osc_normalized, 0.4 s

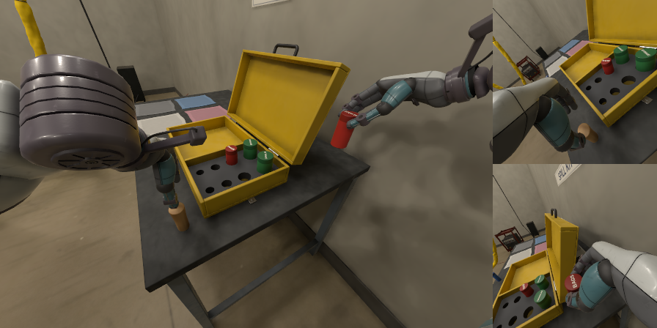R 550 -446 264, 36 61 -71, 86 -51 0, 36, tips 21 28 153, 30 85 155, 5 86 154. L 578 26 154, 1 -1 -100, -100 3 -1, 58, tips 21 -18 153, 30 -97 155, 6 -97 154. Base. Head -22 38. Camera 258 -32 440, 73 -29 -61, -37 -93 0

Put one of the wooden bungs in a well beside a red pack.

[0.051, 0.390, 0.087, -0.003, -0.003, 0.019, 0.64, 0.000, 0.000, 0.000, 0.000, 0.000, 0.000, 0.000, 0.000, 0.000, -0.015, 0.014, -0.162, -0.003, 0.003, 0.002, 0.01, 0.000, 0.000, 0.000, 0.000, 0.000, 0.000, 0.000, 0.000, 0.000, 0.000, 0.000, 0.000, 0.000, 0.000]
